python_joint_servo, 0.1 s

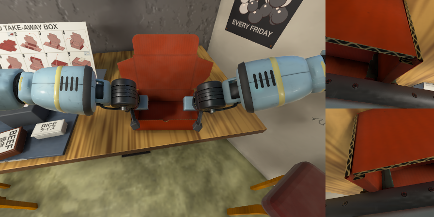R joints 139 26 -126 107 -122 55 -85, 589 -130 24, 52 1 -85, -1 100 1, 10. L joints 127 28 -109 104 -124 68 -93, 592 110 23, 50 1 -86, -1 100 1, 9. Torso joints 290. Base. Head 0 50. Camera 223 0 456, 64 0 -76, 0 -100 0
right.servo_j([2.434, 0.462, -2.198, 1.870, -2.121, 0.965, -1.479])
right.gripper.move(0.010)
left.servo_j([2.214, 0.491, -1.906, 1.815, -2.165, 1.185, -1.617])
left.gripper.move(0.009)
torso.move(0.290)
base.move(0.000, 0.000, 0.000)
head.move(0.000, 0.874)

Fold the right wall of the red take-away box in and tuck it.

right.servo_j([2.439, 0.479, -2.197, 1.894, -2.155, 0.964, -1.463])
right.gripper.move(0.030)
left.servo_j([2.224, 0.501, -1.906, 1.846, -2.206, 1.197, -1.587])
left.gripper.move(0.030)
torso.move(0.289)
